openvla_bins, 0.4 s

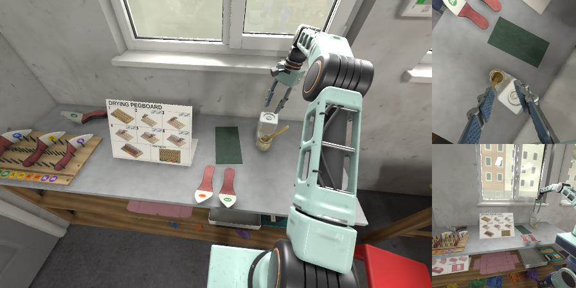R 258 -174 801, -16 66 73, -66 -62 42, 46. Base. Head 6 49. Camera 756, 0 -66 -75

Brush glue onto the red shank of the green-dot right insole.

188 159 151 115 194 200 85 128 128 128 128 128
